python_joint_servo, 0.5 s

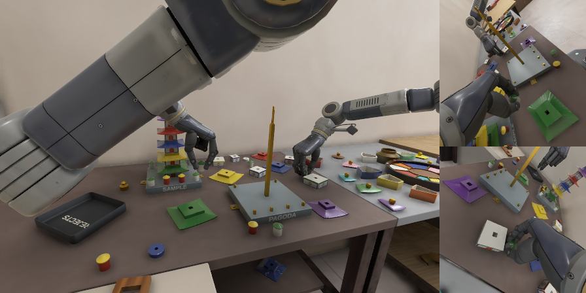R joints 51 68 -101 73 110 -64 -83, 468 -182 24, 0 0 -100, -9 100 0, 12, tips 15 34 124, 24 60 125, 6 62 125, -10 40 59, -21 40 53. L joints 72 56 -81 100 90 -85 -62, 399 218 123, 1 0 -100, -9 100 0, 11, tips 15 -33 124, 23 -58 126, 7 -60 125, -10 -43 56, -22 -41 51. Torso joints 562. Camera -125 319 334, 92 -27 -29, -28 -96 1
right.servo_j([0.890, 1.185, -1.770, 1.269, 1.917, -1.113, -1.445])
right.gripper.move(0.012)
right.move_thumb(0.015, 0.034, 0.124)
right.move_index(0.024, 0.060, 0.125)
right.move_middle(0.006, 0.062, 0.125)
right.move_ring(-0.010, 0.040, 0.059)
right.move_little(-0.021, 0.040, 0.053)
left.servo_j([1.263, 0.980, -1.411, 1.747, 1.569, -1.489, -1.074])
left.gripper.move(0.011)
left.move_thumb(0.015, -0.033, 0.124)
left.move_index(0.023, -0.058, 0.126)
left.move_middle(0.007, -0.060, 0.125)
left.move_ring(-0.010, -0.043, 0.056)
left.move_little(-0.022, -0.041, 0.051)
torso.move(0.562)

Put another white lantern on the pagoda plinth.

right.servo_j([0.952, 1.254, -1.799, 1.528, 1.877, -1.055, -1.243])
right.gripper.move(0.000)
right.move_thumb(0.016, 0.047, 0.120)
right.move_index(0.023, 0.054, 0.123)
right.move_middle(0.006, 0.054, 0.123)
right.move_ring(-0.010, 0.041, 0.057)
right.move_little(-0.022, 0.042, 0.051)
left.servo_j([1.264, 0.978, -1.412, 1.746, 1.568, -1.488, -1.075])
left.gripper.move(0.000)
left.move_thumb(0.018, -0.053, 0.117)
left.move_index(0.021, -0.047, 0.122)
left.move_middle(0.006, -0.052, 0.121)
